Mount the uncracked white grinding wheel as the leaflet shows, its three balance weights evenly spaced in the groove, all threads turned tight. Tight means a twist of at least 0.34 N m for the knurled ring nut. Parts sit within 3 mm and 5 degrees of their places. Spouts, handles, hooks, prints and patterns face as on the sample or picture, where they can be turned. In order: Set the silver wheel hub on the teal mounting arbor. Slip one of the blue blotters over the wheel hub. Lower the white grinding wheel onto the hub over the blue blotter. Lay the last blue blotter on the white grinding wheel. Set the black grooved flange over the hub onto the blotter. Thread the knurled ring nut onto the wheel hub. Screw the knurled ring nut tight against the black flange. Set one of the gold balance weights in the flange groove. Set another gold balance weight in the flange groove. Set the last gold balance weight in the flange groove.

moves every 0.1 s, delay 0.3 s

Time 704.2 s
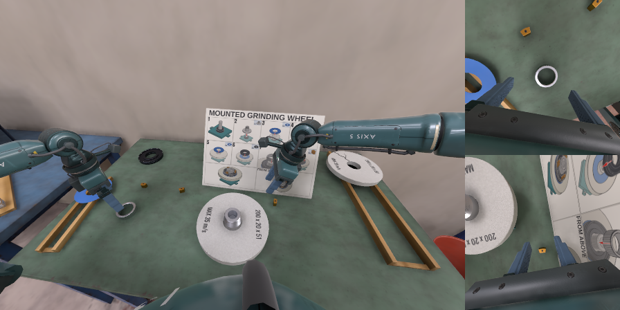C538 R527604341470595505512499599041e599527292 L401607330511599499576491436110e367544262

L442507515500477505500
L456508513500482504500
L471510509500488503500e503501510
L486509505500494502500
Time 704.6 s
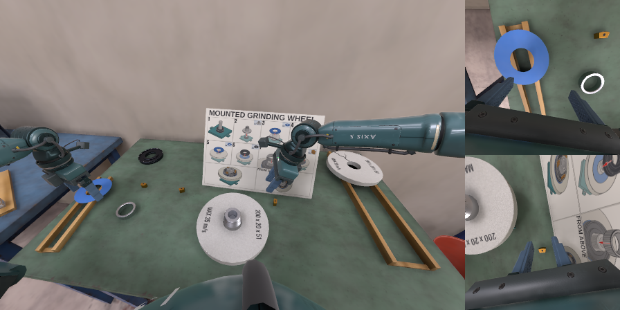C538 R527604341470595505512498599036e599527291 L374610337504600499595496469110e367545263

L495506503501498502500
hold
L501501500
hold
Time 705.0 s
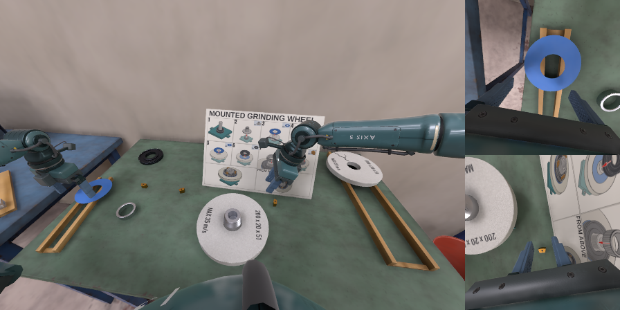C538 R527604341470595505512498599036e599528291 L363614340501600499599499484110e368546267

hold
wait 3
L503505500
L506511501
L508516501
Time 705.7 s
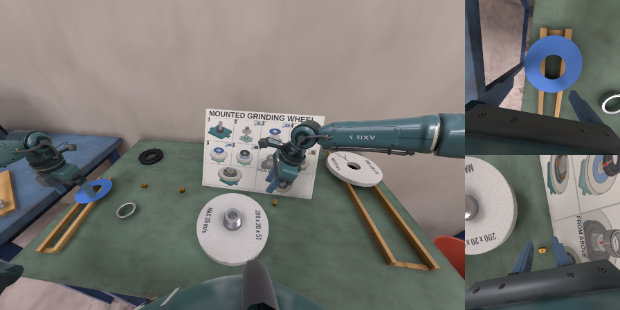C538 R527604341470595505512498599036e599528291 L364615341500600500599500484110e368546267

L508516502
L506512504
L504507506
L501503506
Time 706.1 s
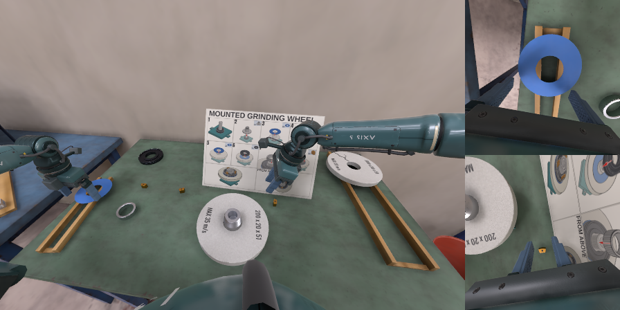C538 R527604341470595505512498599036e599528291 L366619341500600500599500484110e369547267

L501501504500501500494
L500500502
L500500501500500500493
hold
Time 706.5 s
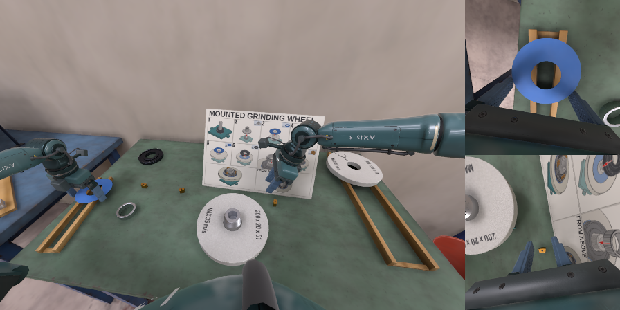C538 R527604341470595505512498599036e599528291 L367622343500600500599500484110e370549270

L500499500
L500492500
L502485499501501500500
L514480496501505500500
